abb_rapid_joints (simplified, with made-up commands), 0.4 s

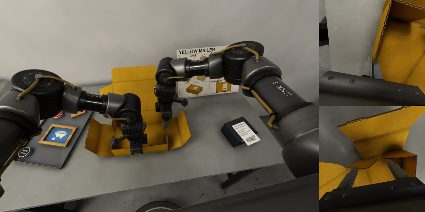R joints 84 15 -106 84 -72 -4 75, 536 -128 100, 1 0 -100, -100 8 -1, 86. L joints 83 -1 -117 95 -64 -9 91, 419 21 53, -1 0 -100, 100 -8 -1, 3. Torso joints 798. Base. Head -12 50. Camera 121 -16 710, 63 -13 -77, -20 -98 0
T_ROB_R: MoveAbsJ [84.4,14.8,-106.4,84.5,-71.7,-4.0,74.6], v10, fine, tool0;
T_ROB_R: g_MoveTo 86.2;
T_ROB_L: MoveAbsJ [82.6,-0.5,-116.5,95.4,-64.3,-9.1,90.7], v10, fine, tool0;
T_ROB_L: g_MoveTo 2.7;
Set_torso [798.5];
Set_base [0.0,0.0,0.0];
Set_head [-11.7,50.2];

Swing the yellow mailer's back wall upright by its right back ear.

T_ROB_R: MoveAbsJ [83.7,15.1,-106.1,85.9,-72.3,-3.5,75.9], v30, fine, tool0;
T_ROB_R: g_MoveTo 85.5;
T_ROB_L: MoveAbsJ [81.6,-0.6,-117.2,93.8,-63.7,-9.0,89.5], v20, fine, tool0;
T_ROB_L: g_MoveTo 0.0;
Set_torso [797.2];
